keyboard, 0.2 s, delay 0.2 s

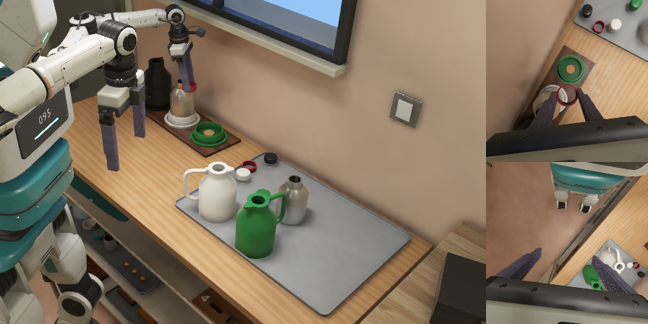R -224 672 984, 0 100 0, 25 0 97, 128. L -150 895 1734, 18 98 -4, -15 -1 -99, 51. Base. Camera 1107, 3 58 82, 100 -5 0

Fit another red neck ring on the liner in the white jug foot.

L> a10 r1 w29 x9
